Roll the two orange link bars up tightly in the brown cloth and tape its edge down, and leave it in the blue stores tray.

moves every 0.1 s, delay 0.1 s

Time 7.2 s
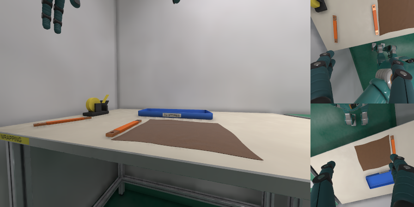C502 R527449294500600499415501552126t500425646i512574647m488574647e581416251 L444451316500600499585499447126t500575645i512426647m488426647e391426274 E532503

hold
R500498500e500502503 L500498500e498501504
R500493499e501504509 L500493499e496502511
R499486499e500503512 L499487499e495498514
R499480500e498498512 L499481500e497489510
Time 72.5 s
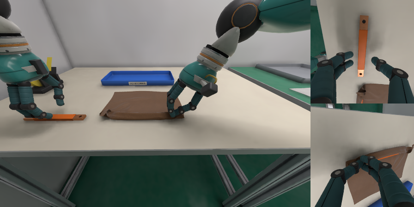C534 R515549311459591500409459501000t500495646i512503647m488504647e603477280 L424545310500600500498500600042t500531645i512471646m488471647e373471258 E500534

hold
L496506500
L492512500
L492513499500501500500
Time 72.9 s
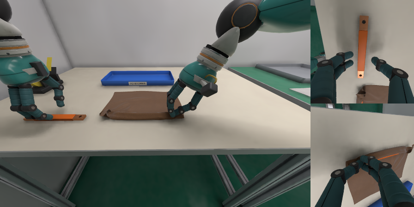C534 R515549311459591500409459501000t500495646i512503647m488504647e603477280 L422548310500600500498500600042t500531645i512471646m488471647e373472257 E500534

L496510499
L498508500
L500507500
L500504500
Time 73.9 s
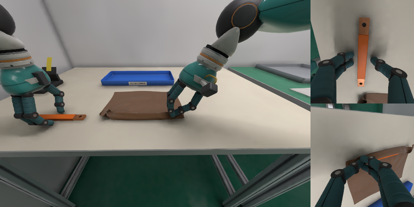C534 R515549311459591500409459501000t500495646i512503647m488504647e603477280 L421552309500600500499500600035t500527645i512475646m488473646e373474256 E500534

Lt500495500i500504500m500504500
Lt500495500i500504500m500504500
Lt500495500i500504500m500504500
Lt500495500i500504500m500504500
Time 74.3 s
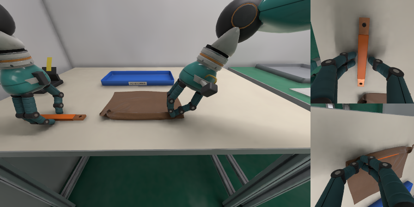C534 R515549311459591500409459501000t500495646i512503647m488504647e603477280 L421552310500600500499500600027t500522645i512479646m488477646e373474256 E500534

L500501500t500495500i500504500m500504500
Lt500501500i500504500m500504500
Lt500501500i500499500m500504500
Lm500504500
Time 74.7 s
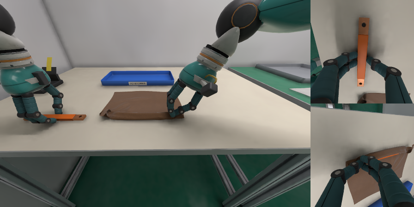C534 R515549311459591500409459501000t500495646i512503647m488504647e603477280 L421552309500600500499500600020t500519646i512482647m488482646e373474256 E500534

Lt500498500i500501500m500499500
Lt500492498i500506499m500503499
Lt500486495i500511497m500508497
Lt500484493i500513495m500512496
hold
L500500500t500485494i500513496m500512496
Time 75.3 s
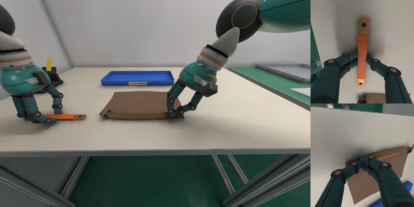C534 R515551312459591500409459501000t500495646i512503647m488504647e603479280 L422554310500600500500500600017t500517645i512483646m488483646e373476258 E500534

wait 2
L500497500
L500492499
L500482497
R500500500 L502475493
L510476492
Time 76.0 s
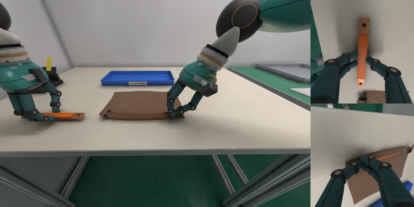C534 R515551312459591500409459501000t500495646i512503647m488504647e604478280 L422549309500600500500500600017t500517645i512483647m488483646e372472256 E500534

L520482494
L533490496
L542497497500500500500
L546499497
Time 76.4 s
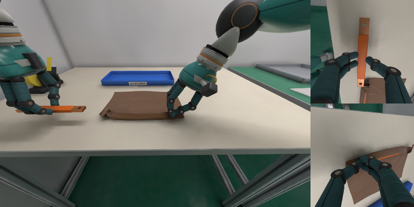C534 R515549311459591500409459501000t500495646i512503647m488504647e603477280 L429541306500600500499500600017t500517645i512483647m488483646e374470258 E500534

L546499497
L547499497500501499500
L547499497
L547499497e532508526
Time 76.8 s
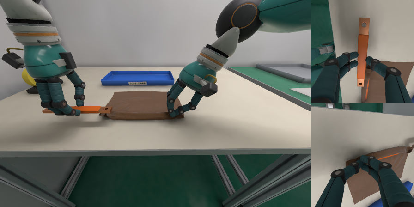C534 R515551312459591500409459501000t500495646i512503647m488504647e603479280 L452542305500600500501500600017t500517645i512483647m488483646e387480273 E500534

L546499498e534506525
L546499497
L546499497501501500500
L544501497
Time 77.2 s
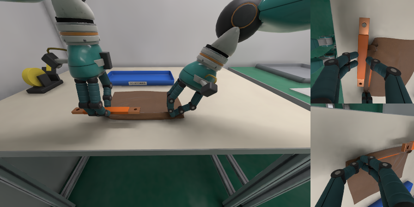C534 R515551312459591500409459501000t500495646i512503647m488504647e603479280 L469542304500600500501500600017t500517645i512483647m488483646e398482281 E500534

L540503499
L527508500
L514510502
L505508502
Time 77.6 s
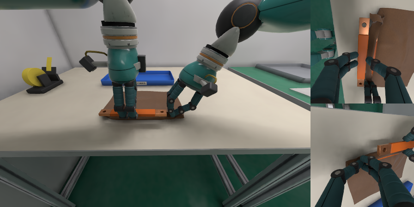C534 R515551312459591500409459501000t500495646i512503647m488504647e603479280 L485544304500600500502500600017t500517645i512483647m488483646e413485287 E500534

hold
hold
hold
L497501502
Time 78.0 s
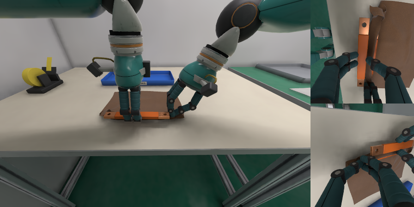C534 R515551312459591500409459501000t500495646i512503647m488504647e603479280 L487546304500600500501500600017t500517645i512483647m488483646e414486287 E500534

L494503506499499500500
L495503508
L498502508
L500502508
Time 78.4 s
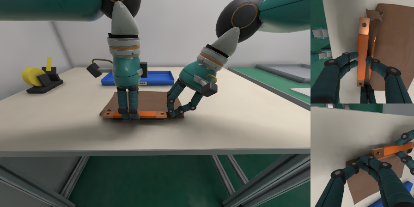C534 R515551312459591500409459501000t500495646i512503647m488504647e604479280 L485548307500600500501500600017t500517645i512483647m488483646e413487287 E500534

L501501508i500513495
L500501508
L500500508
hold
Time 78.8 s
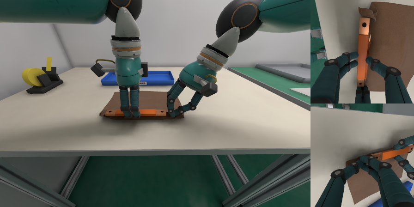C534 R515551312459591500409459501000t500495646i512503647m488504647e603479280 L485548310500600500501500600017t500517645i512483647m488483646e414487287 E500534

hold
hold
L500500500
L500502500
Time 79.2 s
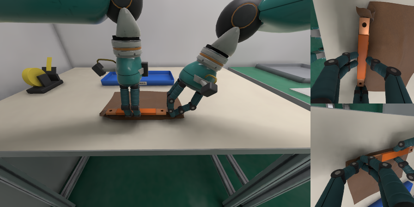C534 R515551312459591500409459501000t500495646i512503647m488504647e603479280 L485548311500600500501500600017t500517645i512483647m488483646e415487287 E500534

L500503500
L500502500
L500502500
L500502500
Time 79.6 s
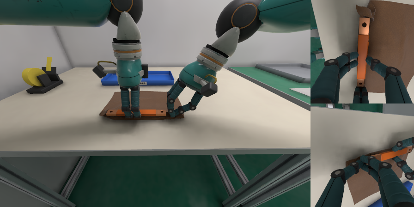C534 R515551312459591500409459501000t500495646i512503647m488504647e603479280 L485549311500600500501500600017t500517645i512483647m488483646e415487287 E500534

L500503500
L500503500
L500502500
L500503500501500501500
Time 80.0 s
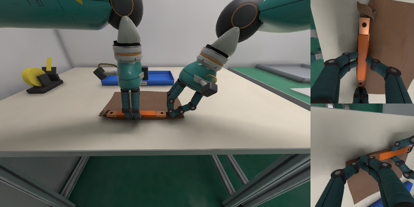C534 R515551312459591500409459501000t500495646i512503647m488504647e603479280 L485551311500600500501500600017t500517645i512483647m488483646e415488287 E500534

L500499500500500500500
hold
L500500501500500500500
L500499500
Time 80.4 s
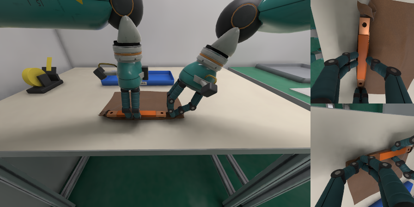C534 R515552312459591500409459501000t500495646i512503647m488504647e603479280 L485551311500600500501500600017t500517645i512483646m488483646e415488287 E500534

hold
hold
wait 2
R502499500t500523487
R504499500t500516491i500488494m500489494 L500500500
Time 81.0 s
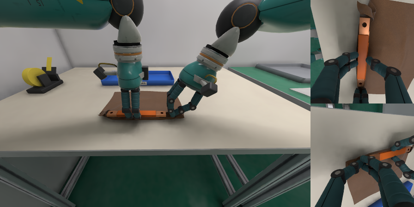C534 R515551312459591500409459501000t500495646i512503647m488504647e604478280 L485550311500600500501500600017t500517645i512483646m488483646e415488287 E500534

R506499500t500500497i500503498m500503498
R506499500t500487499i500514499m500513500
R505498500t500485500i500516500m500515500
R505497500500500499500t500485501i500515501m500513501
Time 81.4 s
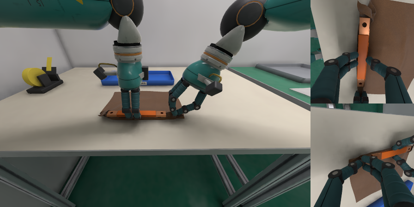C534 R517551312459591500409459501004t500489645i512510646m488510646e605478279 L485551311500600500501500600017t500517645i512483646m488483646e415488287 E500534

R505493502500500495500t500494500i500507500m500506500
R505489504500500491500t500499500i500502500m500502500
R504484506500500487500
R504483506500501485500
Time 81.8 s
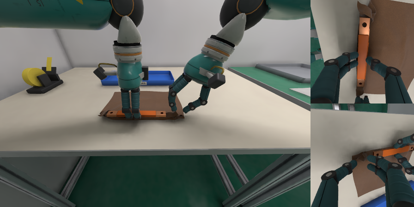C534 R520547313468595500405468501023t500480645i512520646m488519646e604475280 L485551311500600500501500600017t500517645i512483646m488483646e415488287 E500534

R502488505500501490500
R501496502500500496500
hold
hold
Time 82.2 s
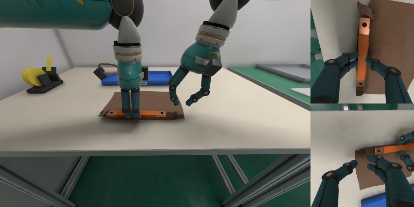C534 R521543315479598500402479502022t500480645i512520647m488519646e599470283 L485551311500600500501500600017t500517645i512483646m488483646e415488287 E500534

R499499506500500499500t500495500i500504500m500505500 L500500500t500488495i500510497m500509497
R499499512500500498500t500492500i500507500m500508500 Lt500496499i500503499m500503499
R499499515500500498500i500507500 Lt500501500i500499500m500499500
R499500516500500497500 Lt500502500i500498500m500498500
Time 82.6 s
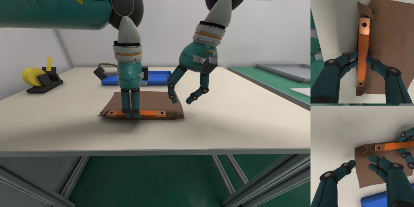C534 R521543318481598500402481502032t500475645i512524647m488524646e597470285 L485551311500600500501500600018t500518646i512483647m488483646e415488287 E500534

R498499516 Lt500503500i500497500m500497500
R498499515500500497500 L500499500t500504500i500496500m500496500
R499499515 L500490500t500509500i500492500m500492500
R499499515501500497500 L499481501500501500500t500507500
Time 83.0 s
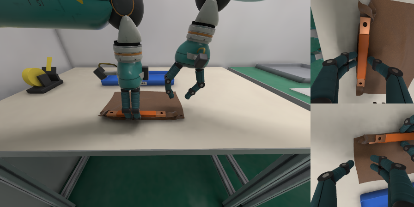C534 R520543325485599500401485502038t500472645i512527647m488527646e593470287 L485550311500600500501500600026t500522646i512479647m488479646e415488287 E500534

R499499515501500497500 L496482505500505500500
R498499515500500497500 L494488509500510500500
R499500515e487497505 L492495513500515500500
R499499515500500498500 L490498515500518500500
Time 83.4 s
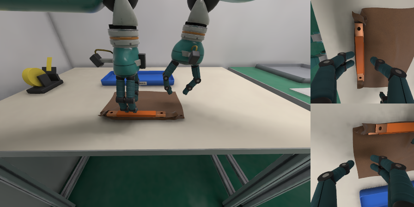C534 R520543332489599500401489502038t500472645i512527647m488527646e586469290 L483544315500600500514500599037t500528646i512473647m488473646e413483288 E500534

R499499516501501497500 L489499516500518501500
R498499515501500497500 L489499516499518501500
R499499515500500497500 L489499516499519500500
R499500515500500497500 L489499516500519500500
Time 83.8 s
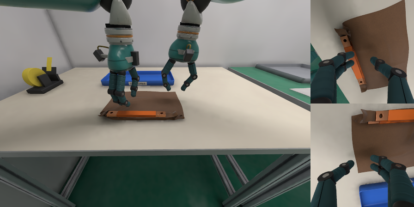C534 R519540338493600500400493501038t500472645i512527647m488527646e579467292 L478541321500600500540500591038t500528646i512473647m488473646e412479287 E500534

R499500515 L489499516500518500500
R499499515500500498500 L489499516500518500500
R499499515500500497500 L490499516500518500500
R498499515501500497500 L490499516500519500500
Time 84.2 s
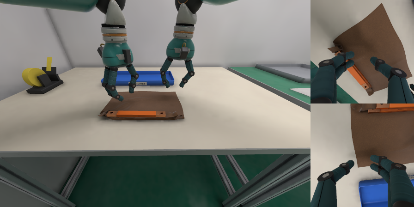C534 R519540344496600500400496501038t500472645i512527647m488527646e574468293 L474541327500600500561500579038t500528646i512473647m488473646e411478287 E500534

R499500515501500497500 L489499516500519500500
R499500513 L489499516500518500500
R499500508500500499500 L489499516500518501500
L490499516500519501500
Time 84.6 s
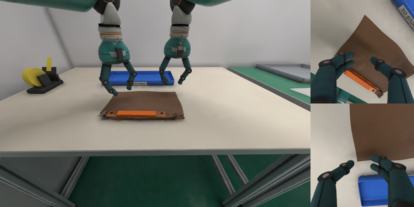C534 R518540349499600500400499501038t500472645i512527647m488527646e567468294 L469541334500600500580500560038t500528646i512473647m488473646e411476287 E500534

R500501500 L490499516500519500500
L490499516500518500500
R500502500 L489499516499518500500
L489499516499519500500
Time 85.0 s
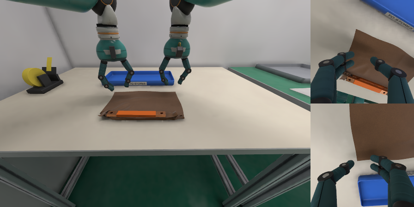C534 R518541350500600500400500501038t500472645i512527647m488527646e566468294 L465540341500600500593500536038t500528646i512473647m488473646e412475288 E500534

R500501500 L489499516500519500500
R500501500 L490499515500518500500
L491500514500517500500
R500501500 L493501512500514500500
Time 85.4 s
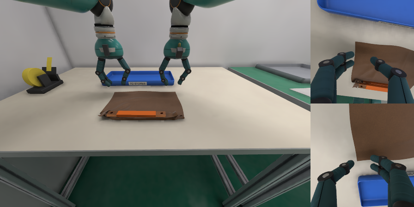C534 R518541350500600500400500501038t500472645i512527647m488527646e566469294 L460540348500600500600500509038t500528646i512473647m488473646e415474289 E500534

R500501500 L495503507500508500500
R500502500 L498504503
hold
L500501500
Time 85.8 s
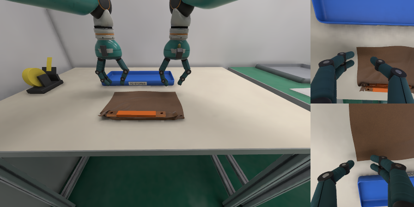C534 R518542350500600500400500501038t500472645i512527647m488527646e566469294 L458541351500600500600500499038t500528646i512473647m488473646e417474289 E500534

hold
hold
R498510502 L500511500501501500500
R496520503 L499520501
R496522502 L499522501
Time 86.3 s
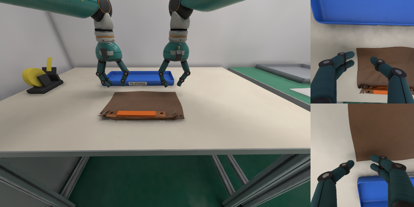C534 R517545350500600500400500501038t500472645i512527647m488527646e565470294 L458544351500600500600500498038t500528646i512473647m488473646e417475289 E500534

R498515502500501499500 L499515501
R499511501 L499511500
R499510500 L500509500
R500506500 L500506500
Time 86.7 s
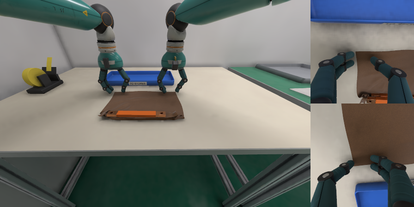C534 R517551351501600500400501502038t500472645i512527647m488527646e560475293 L458551351500600501600500498038t500528646i512473647m488473646e418479289 E500534

hold
L500500500
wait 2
R500501500 L500501500
R500502500 L500502500
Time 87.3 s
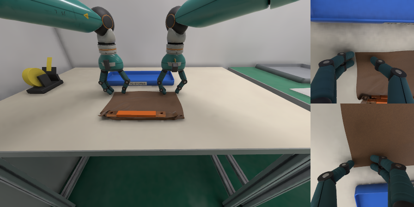C534 R517552351500600500400501502038t500472645i512527647m488527646e560476293 L458552351500600501600500498038t500528646i512473647m488473646e418479289 E500534

R500503500 L500503500
R500503500
L500503500500500501500t500501500
hold
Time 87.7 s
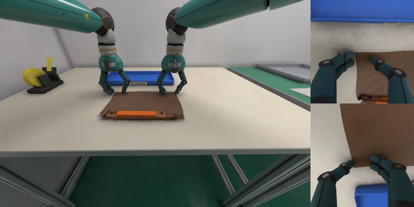C534 R517553351500600500400500502037t500472645i512527646m488527646e560476293 L458552351501600501600499498037t500527645i512473647m488473646e418480289 E500534

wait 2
Rt500505500i500496500m500496500 Lt500496501i500505500m500504501
R498502501 L501502500
R497503501 L502502500i500505500m500504500
R497502500t500505500i500496500m500496500 L502503500t500495500i500505500m500506500
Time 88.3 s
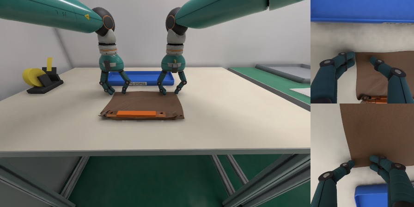C534 R516553351500600500400500502033t500475645i512525646m488525646e560476293 L458552351500600501600500498032t500525646i512476647m488475647e419480289 E500534

R497502500i500496500m500496500 L502503500t500495500i500505500m500506500
R497502501t500505500 L502503500t500495500i500505500m500505500
R497502501t500505500i500496500m500496500 L501502500t500495500i500505500m500506500
R497503500 L501502500t500495500i500505500m500506500
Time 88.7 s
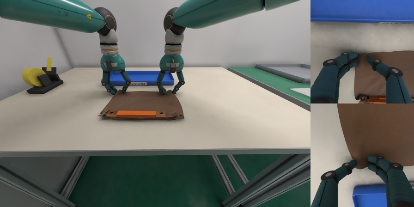C534 R515553351501600500400501502024t500479645i512520646m488521646e558476293 L460552351500600501600500498021t500520645i512482647m488481647e419480289 E500534

R496502500t500505500i500496500m500496500 L502503500t500495500i500505500m500506500
R496502500t500505500m500496500 L502503500t500495500i500505500m500506500
R496503500i500497500 L502503500t500495500i500505500m500506500
R497503500t500504500i500497500m500496500 L502503500t500495500i500506500m500506500
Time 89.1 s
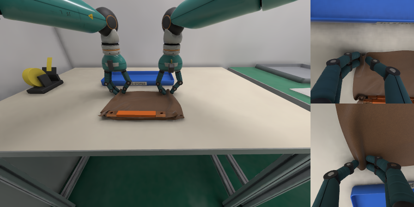C534 R514553351501600500400501502015t500484645i512516646m488517646e557476293 L461552351500600501600500498010t500515645i512487647m488488647e420480290 E500534

R497503500t500504501i500497501m500496501 L502503500t500495500i500506500m500506500
R496503501t500504501i500497501 L502503500t500495500i500506500m500506500
Rt500505500i500496500m500496500 L501503500t500495500i500506500m500506500
R498503500t500506500i500495500m500495500 Lt500495500i500506500m500506500
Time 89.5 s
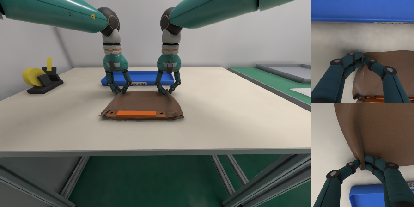C534 R512552351501600500400501502007t500488646i512513647m488512647e555476293 L462552351500600501600500498000t500509645i512494647m488495647e421480290 E500534

Rt500506500i500495500m500495500 L500503500t500497500
Rt500505500i500495500m500495500 Lt500491496i500508496m500508496
Rt500506500i500495500m500494500 Lt500482491i500515492m500515492
Ri500494500m500494500 Lt500476486i500519489m500519489
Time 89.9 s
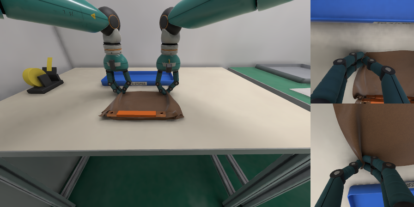C534 R512552351500600500400500502000t500494646i512509647m488509647e555476293 L462552351500600501600500498000t500509646i512496648m488496648e422480290 E500534

Rm500493499 Lt500477487m500519490
Rt500502499i500492499m500498499 L499503500
Rt500509496i500493497m500492497
Rt500517491i500487493m500486493
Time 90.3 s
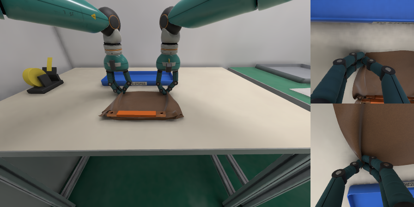C534 R512552351500600500400500502000t500494647i512507648m488507648e555476293 L463552351500600501600500498000t500508646i512497647m488497647e422480290 E500534

Rt500524486i500482490m500480490
Rt500525485i500481490
Rm500480490
Rt500524486
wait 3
R502498498 L499497499499500500500
R502492496500499500500 L499491498
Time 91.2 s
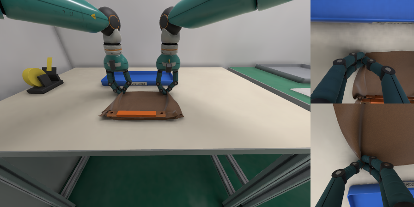C534 R512552351500600500400500502000t500496646i512507647m488507648e556476293 L462552351500600500600500498000t500508646i512497647m488497647e421480290 E500534

R501484493500499500500 L499483496499499500500
R500480490 L500479492
R500479488 L500478489
R500480489 L499480489
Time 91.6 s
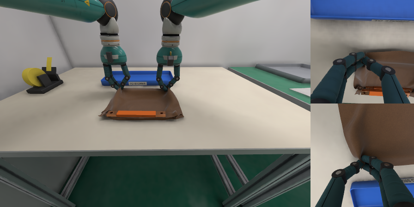C534 R512545347500600500400500501000t500496646i512507647m488507648e561473294 L462544348500600500600500499000t500508646i512497647m488497647e418476290 E500534

R500487493 L499487493
hold
hold
hold
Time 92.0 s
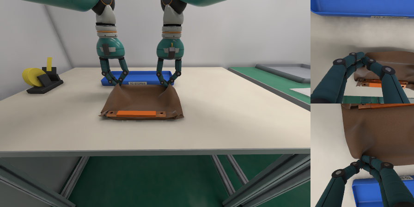C534 R512541345500600500400500501000t500496646i512507647m488507648e565469294 L462540346500600499600500499000t500508646i512497647m488497647e415473289 E500534

hold
hold
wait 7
R500493483 L500494483
R500486466e526487498 L500487467501500500500
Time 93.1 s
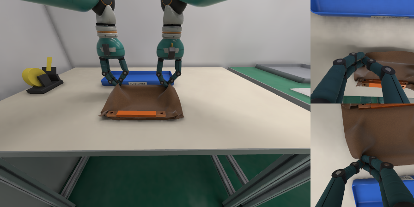C534 R512540344500600500400500501000t500496646i512507647m488507648e567469294 L462539345500600499600500499000t500508646i512497647m488497647e413473288 E500534

R500482459 L499483460
R499483459 L499483460
R499486460 L499486460
R500489460 L499490460500500500500
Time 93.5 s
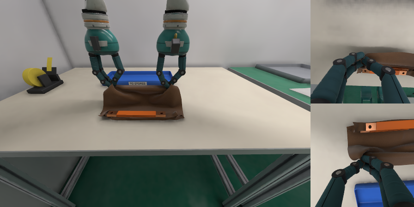C534 R512534330500600501400500501000t500496646i512507647m488507648e576464293 L462533330500600501600500499000t500508646i512497647m488497647e404470285 E500534

R500496458 L499497459
R500503458e512498497 L499503458
R499509459e509500498 L500509459
R499511461 L500512461
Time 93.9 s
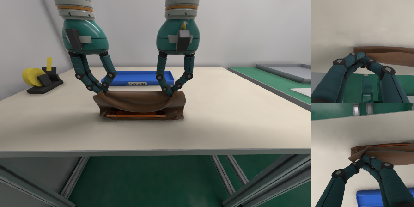C534 R512532312500600501400500501000t500496646i512507647m488507648e582462291 L462531313500600501600500499000t500508646i512497647m488497647e395469280 E500534

R500515466 L499515467
R500519472499500500500 L499519472
R500522475 L500521476
R500522477 L500521478
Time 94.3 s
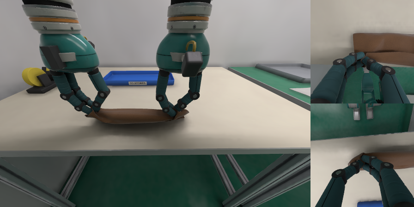C534 R512540298500600501400500502000t500496646i512507647m488507648e585467290 L462539298500600500600500498000t500508646i512497647m488497647e391474277 E500534

R500519480 L500519481
R500516484 L500517484
R500515486 L500515486
R500514488 L499514487
